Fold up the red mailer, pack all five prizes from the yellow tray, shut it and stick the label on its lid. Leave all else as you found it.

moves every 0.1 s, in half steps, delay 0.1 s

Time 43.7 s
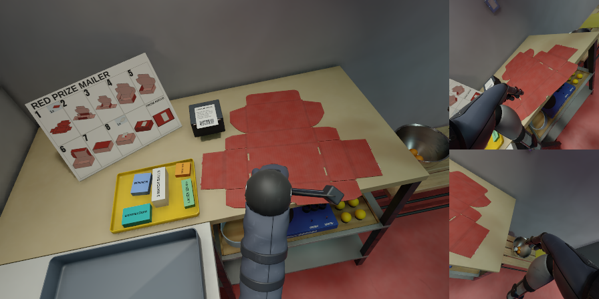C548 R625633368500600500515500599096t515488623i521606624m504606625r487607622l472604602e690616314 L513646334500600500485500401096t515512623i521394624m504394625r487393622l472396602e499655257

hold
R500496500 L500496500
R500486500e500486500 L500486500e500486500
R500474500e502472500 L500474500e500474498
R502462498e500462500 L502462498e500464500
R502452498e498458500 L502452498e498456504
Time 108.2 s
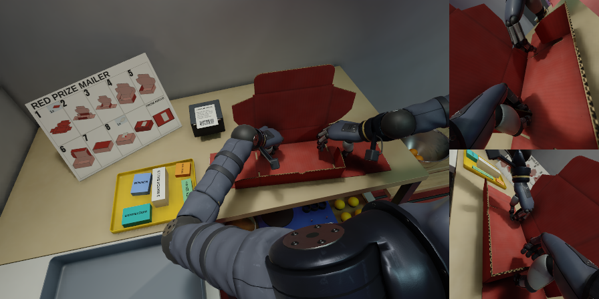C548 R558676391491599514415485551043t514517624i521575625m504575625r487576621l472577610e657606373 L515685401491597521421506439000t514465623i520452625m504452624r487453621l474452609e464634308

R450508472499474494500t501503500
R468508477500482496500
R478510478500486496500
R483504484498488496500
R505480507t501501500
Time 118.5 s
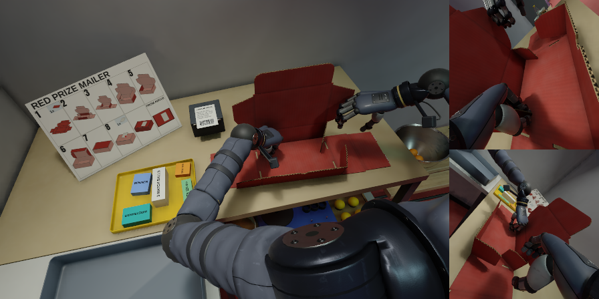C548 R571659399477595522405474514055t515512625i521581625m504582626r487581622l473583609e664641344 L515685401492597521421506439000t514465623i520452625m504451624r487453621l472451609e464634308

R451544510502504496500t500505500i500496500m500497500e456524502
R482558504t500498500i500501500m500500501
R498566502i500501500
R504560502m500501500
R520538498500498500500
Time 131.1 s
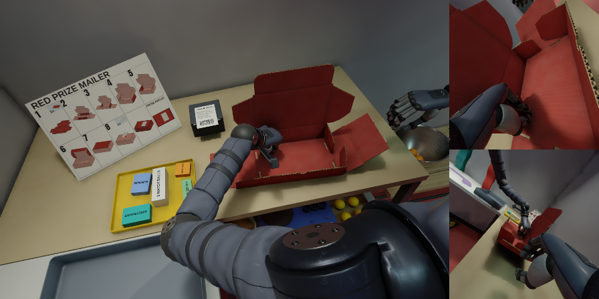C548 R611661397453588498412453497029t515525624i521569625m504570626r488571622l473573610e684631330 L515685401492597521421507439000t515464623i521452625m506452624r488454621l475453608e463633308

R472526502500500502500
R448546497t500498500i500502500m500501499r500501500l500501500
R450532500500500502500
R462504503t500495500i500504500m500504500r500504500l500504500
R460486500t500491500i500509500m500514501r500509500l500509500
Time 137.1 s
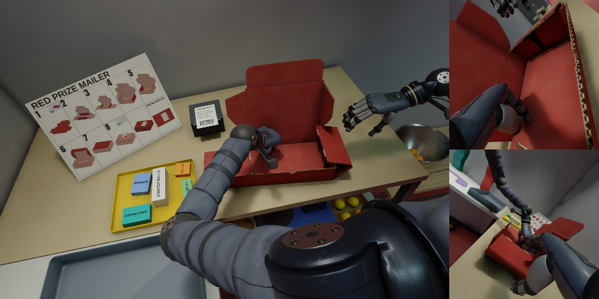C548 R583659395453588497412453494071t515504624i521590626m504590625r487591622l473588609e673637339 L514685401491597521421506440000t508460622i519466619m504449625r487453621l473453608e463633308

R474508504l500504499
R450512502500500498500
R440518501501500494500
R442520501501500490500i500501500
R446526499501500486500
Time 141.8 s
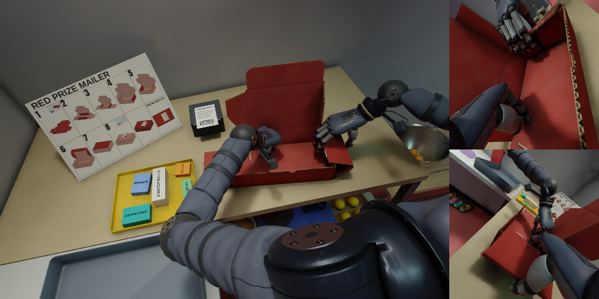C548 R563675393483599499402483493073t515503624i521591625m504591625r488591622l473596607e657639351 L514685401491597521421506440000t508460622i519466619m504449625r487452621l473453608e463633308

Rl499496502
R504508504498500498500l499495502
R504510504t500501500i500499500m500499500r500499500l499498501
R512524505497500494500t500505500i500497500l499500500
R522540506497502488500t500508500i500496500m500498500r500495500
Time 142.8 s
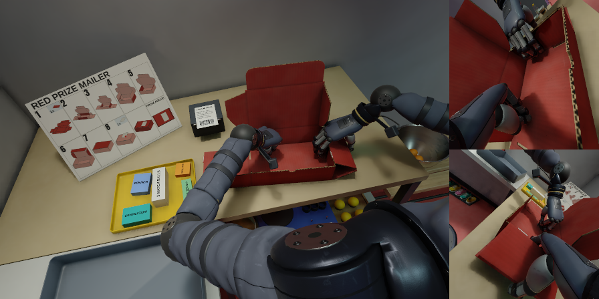C548 R564682394494600501400494493072t517498624i521583625m504586625r488584622l473594607e654639353 L514685401490597521421505439000t508460622i519466619m504449625r487453621l473453608e463633308

R482512500t498522500 L503532494
R482512500496504504500t499523500i500498500m500499500l499499500
Rt499524500i500498500
R488510501495504506500t499525500i500498500m500498500
R496510502495506510500t499526500i500498500l499497501
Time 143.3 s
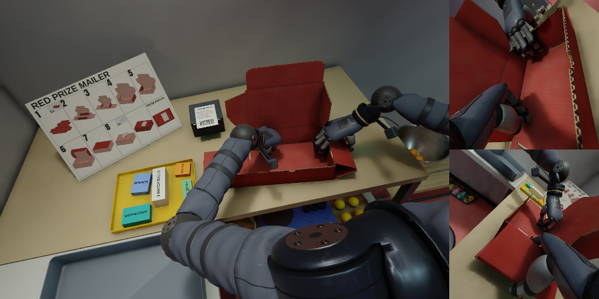C548 R564682394493600501400493495068t517499624i521580626m504585625r488583622l473595607e654639352 L514685401491597521421505439000t508460622i519466619m504449625r487453621l473453608e463633308

R504510502495508510500t499527500i500498500 L505532494
R508508505495508508500t499528499i500498500m500499499
R510506505495510508500t500528499i500498500m500499499
R514504505495510508500t500529499i500497500
R514504505495510506500t501529498m500499500l499497501
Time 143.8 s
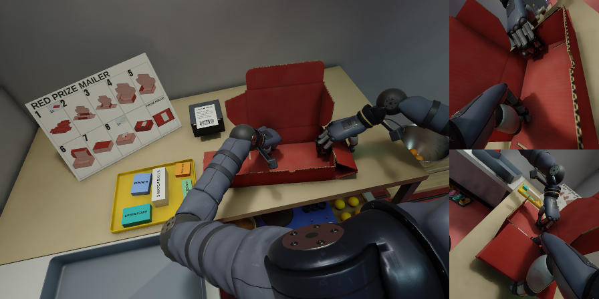C548 R566683394486599501401486497061t516504624i521577626m504583625r488583622l473596607e659640348 L514685401491597521421506439000t508460622i519466619m504449625r487453621l473453608e463633308

Rt501528498i500498500l499497501
Rt501528497i500498499m500499500l499497501 L503532494
Rt501529497i500498499m500499500l499497502
Rt501530497i500498500
Rt501530496i500498500m500498500l499497501
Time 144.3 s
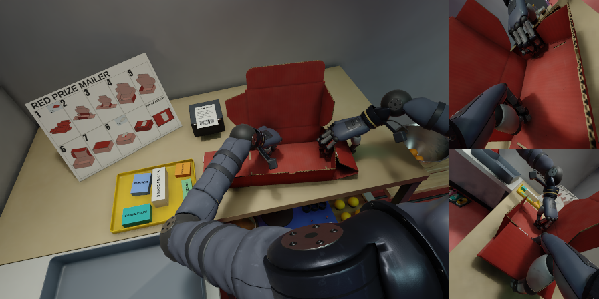C548 R568683394485599502401485498054t516509624i521574625m504581625r488583622l474601604e660640348 L514685401491597521421506440000t508460622i519466619m504449625r487453621l473453608e463633308

R493502505494504499500i500497500l498499501
R482504504494500495500t501528496i500495500l498501500 L501532492
R476504504495498493500t501529495i500495499
R470506503495496493500t501527496l499497502
R466508503495496493500t500513500i500499500l500498501
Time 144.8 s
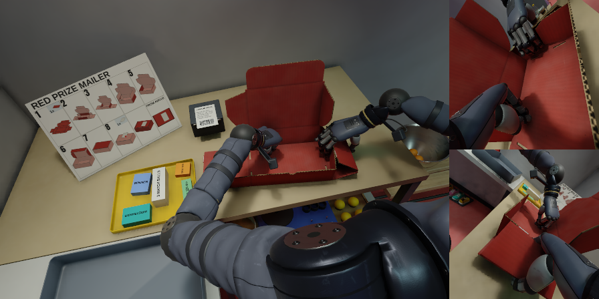C548 R567683394489599501401489497052t517510624i521572625m504580625r488583622l472604602e657640350 L514685401491597521421505440000t508460622i519466619m504449625r487453621l473453608e463633308

R460508500497494494500t498500501i500503501m500499501r500498500l499500500
R464510501m500496501r500495500
R476512500t497503501m500494501r500494500
R484512501496502502500t497504501m500488500r500488500
R486512501496502504500t498504501m500494500r500495500
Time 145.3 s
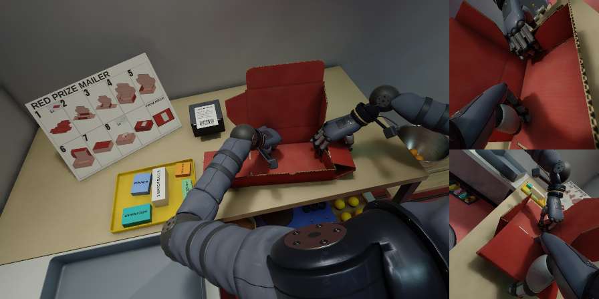C548 R564682394494600501400494494063t517498624i521575625m504576626r488579622l472603603e653639353 L514685401491597521421506440000t508460622i519466619m504449625r487453621l473453608e463633308

R488512501498502504500t498504501m500494500r500495500
R490512501498504504500t499507501i500499500m500499499r500494500l500499500 L503532494
R496512502498504504500t499523501i500492498m500496498r500494500l500499501
R502510502497504506500t501537499i500485497m500493497l500498501
R506510503497504506500t501544497i500483496m500491497r500495498l499497502
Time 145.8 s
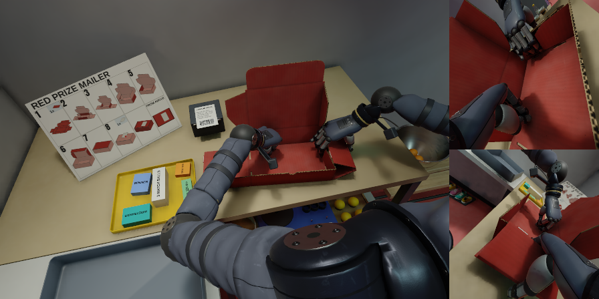C548 R564682394491600501400491497060t516495624i521573625m504569625r488569622l473602603e654640352 L514685401491597521421506439000t508460622i519466619m504449625r487453621l473453608e463633308

R510508503497506506500t502538497i500489497r500493498l500498501
R512506503495506508500i500493499r500493498l500498501
R516506503495506508500i500496500l500497501
R516506505t502532498m500494498r501492498
Rl499499501 L503532494
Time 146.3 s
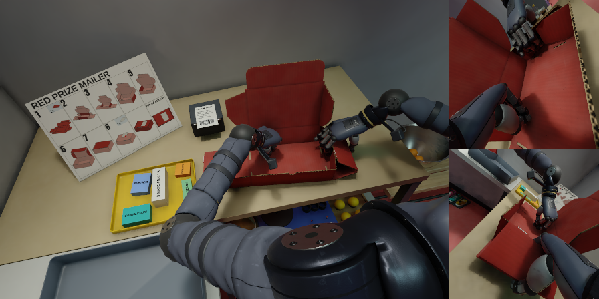C548 R567682394484599501401484500043t515508624i521564623m504566624r487571622l473602603e659640348 L514685401491597521421506440000t508460622i519466619m504449625r487452621l473453608e463633308

Rr501490497l500482506
Rl500491504
Rl500501500
R504506504m500492497r501489497l500491503
R498506504496502498500
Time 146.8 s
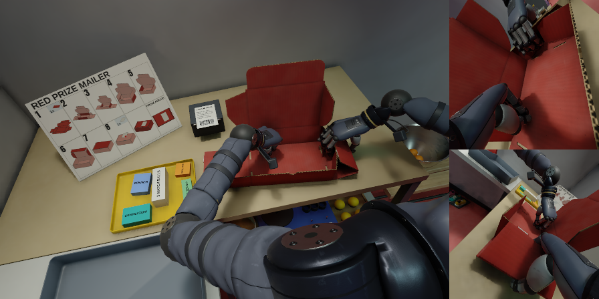C548 R567682394484599501401484499043t516507624i521563623m504566624r488571622l472601604e659640348 L514685401491597521421506440000t508460622i519466619m504449625r487452621l473453608e464633309

R488506503497500494500t500530497i500497499m500493497r500490497l500499501 L499532492
R482506504495500492500t498531498i500501501m501496499l500498501
R476508502495498492500t497529498m501498499r500494498l500498501 L501532494
R470508501497496494500t499512500i499500500m500499500r500498500l500497501
R464508501497496494500t497503500i500505501m500504502r500502501l500499500 L501532494
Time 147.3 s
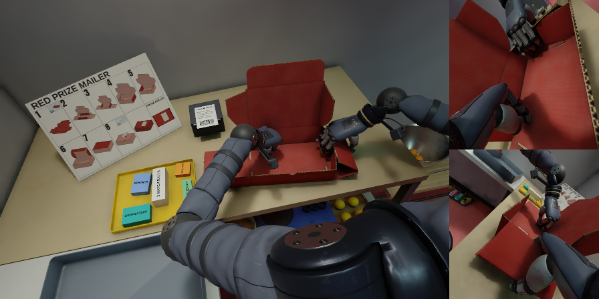C548 R566683394491600501401491495045t518503624i521562624m505562623r488566620l472595607e655640351 L514685401491597521420505440000t508460622i519466619m504449625r487452621l473453608e463633309

R468508503t497516500i500500501m500501501r500501501l500499501 L501532492
Rt497529499i500494499m500498500r500499500l500497501
R480508500t498543495i500485496m500493498r500496499
R482508500498502504500t498543494i500487495m500494498l500495502
R482508500t498542494i500493497
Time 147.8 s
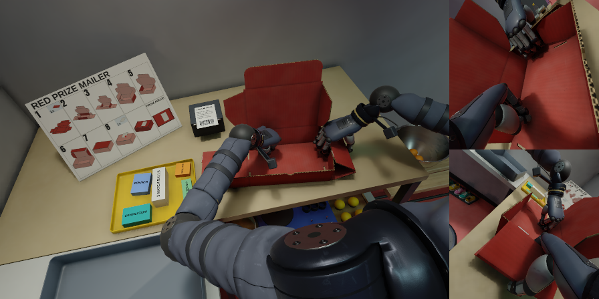C548 R564683394494600500400494494040t520503624i521555622m504562624r488566621l472591609e654639352 L513685402490597521421505439000t508460622i519466619m504449625r487453621l473453608e463633308

R484508501498502504500r500496499
R490508501497506506500l501497501 L509532491
R496508502497508508500l501498501
R502508502495508510500
R506506503495508510500t499539494
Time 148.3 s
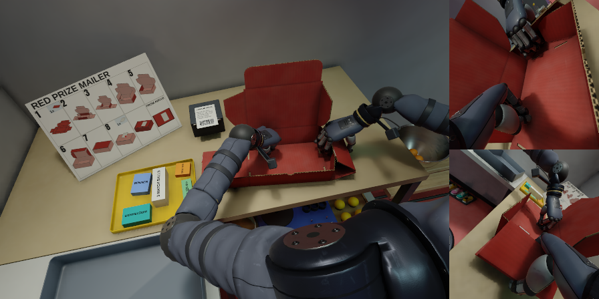C548 R565683394491600501401491496037t519505624i521551620m504562624r487567622l472592608e656640350 L513685402491597521421506439000t508460622i519466619m504449625r487453621l473453608e463633308

R510506505495510508500l500497501
R516504505495512508500t499537494m500494497 L509532491
R516504505r501493498l500497501
R511504507l500497501
Rt499535495 L501532492
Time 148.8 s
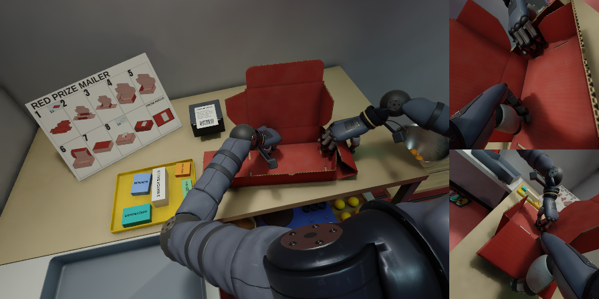C548 R567683394485599502401485497034t519508624i520551620m504562624r487568622l472594608e659640348 L514685401491597521421506440000t508460622i519466619m504449625r487452621l473453608e464633308

hold
hold
R497504506492506499500 L499532492
R489504507492504495500t499531496m500495498r500494498l500497501
R481506506493502493500t499514499m500498499r500497499l500499501 L499532492
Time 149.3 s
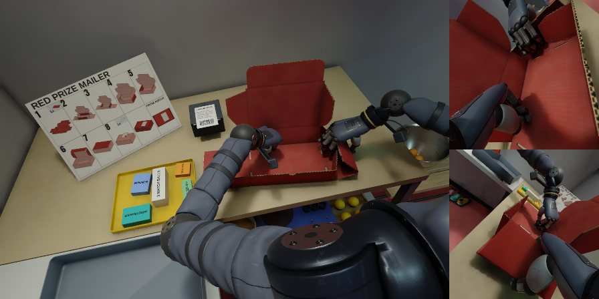C548 R567683394486599502401487496034t520508624i520551620m504562624r488567622l472594608e658640349 L515685402491597521420506440000t508459622i519466619m504449625r487452621l473453608e464633309

R476506504493500493500t499500500i500501500m500501500r500501500l500501499
R470506503495498493500t499499500i500502500m500503501r500503501l500503499
R464506503495496493500t498502500i500501500m500501501r500502501l500502499 L499532492
R468504501t493508501i500512506m500503502r500503500l500494502
R476504500498500502500t492517501i500509505m500500501r500494500l500502499
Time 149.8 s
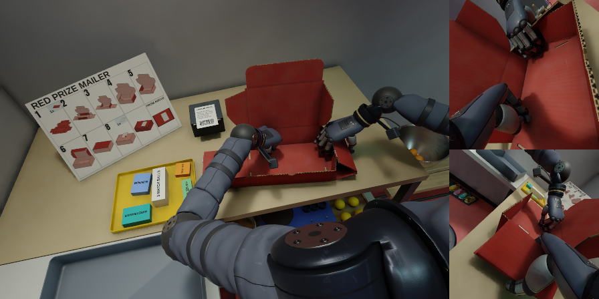C548 R565683394494600499400494493043t524500624i521552620m504563624r488569622l472595607e653639353 L514685402491597521421505439000t508460622i519466619m504449625r487453621l473453608e463633308

R480504500500502504500t493529498i500501501m500497499r500491500l500493502
R484504503500502504500t496541495i500489495m500494497
R484504503500502504500t497539495i500490496
R484506503500502504500t497542493i500492497m500496499r500492497l500496501 L509532491
R490506503498504504500
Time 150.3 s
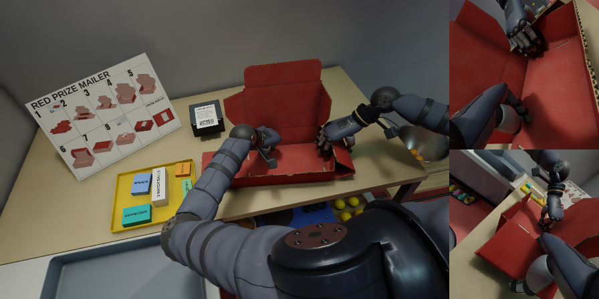C548 R564683394493600500400493495034t520507623i521551621m504560623r487564623l472588609e654640352 L513685402490597521421506439000t508459622i519466619m504449625r487453621l473453608e463633308

R496506504497506506500
R502506504497506508500r501492497l501497501
R508506505497508508500m500496498
R511506507497510508500
R517504508495510508500t499537493
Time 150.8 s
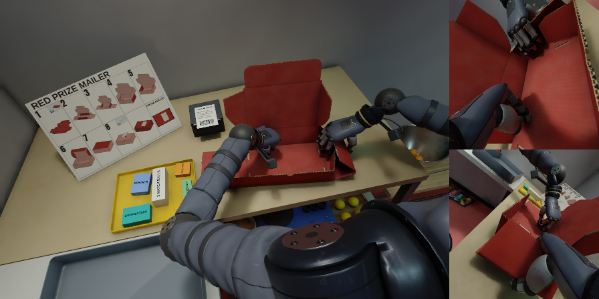C548 R565683394487599501401487497032t519508624i521551621m504561624r487566623l472589609e658640349 L513685402491597521421506439000t508459622i519466619m504449625r487453621l473453608e463633308

R517504508496510504500 L507532491
Ri499496498m501496498
Rt500535494i499495498
Rr501489496
Ri500496498
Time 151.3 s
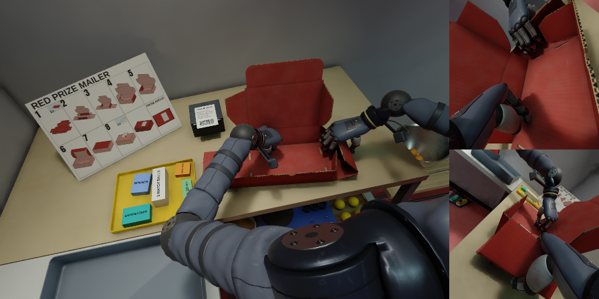C548 R567683394485599502401485497031t519510624i520551621m504560623r487566623l472589609e659640348 L515685402492597521421506440000t508459622i519466619m504448625r487452621l473453608e464633309

R497504506494506497500 L499532490
R490504505493502493500t500531495r501491497l501497501
R482506504493502491500t499514499i500498499m500499499r500496499l500499500
R476506504495500492500t499499500i500501500m500501500r500502500l500501500
R472506504495498493500t499499500i500503501m500503501r500504500l500502500
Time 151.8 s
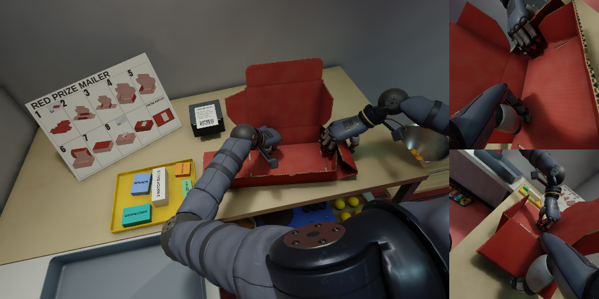C548 R566683394489599501401489495032t521507624i520549620m505559622r487564623l472588609e656640350 L514685402491597521420506440000t508459622i519466619m504448625r487452621l473453609e463633309

R468508503497496494500t498502500l501500500
R470506501t495504500i500506502m500505501r500504500 L499532492
R476504500498500500500t492512501i501509504m500502502r500498499l501499500 L501532490
R480504500498502502500t493524499i500503502m500498500r500490499l500499500
R484504503498502504500t495537496i500493498m500493498r500490499l500498501
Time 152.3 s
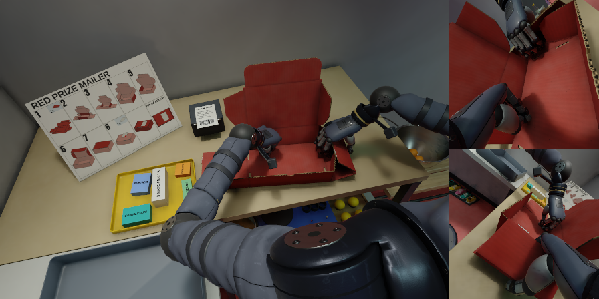C548 R564683394494600499400494494046t522500624i521558624m504564625r487568622l473589609e653640352 L514685402491597521421506439000t508459622i519466619m504448625r487452621l473453608e463633308

R484504503500502504500t497545493i499487495m500492497l500497501
R484504503500502504500r501494498
R490506503498504504500l500499500 L507532491
R496508504497506506500
R502508504497506508500
